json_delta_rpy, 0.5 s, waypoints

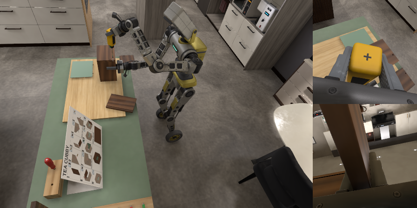R 617 -107 1025, 99 -12 0, 12 99 -1, 16. L 583 -55 1350, 56 -59 -58, -73 -69 0, 42. Base. Camera 714 1091 2019, -28 -58 -77, -94 31 11

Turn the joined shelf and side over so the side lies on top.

{"right": {"position": {"x": 0.2, "y": -0.2, "z": 0.3}, "rotation": {"roll": -0.5, "pitch": 0.1, "yaw": 0.0}, "grip": 0.01}, "left": {"position": {"x": 15.1, "y": -56.5, "z": -7.6}, "rotation": {"roll": 0.6, "pitch": 0.3, "yaw": -1.7}, "grip": 0.29}, "base": {"forward": 0.3, "left": -0.1, "turn_left": 0.0}}
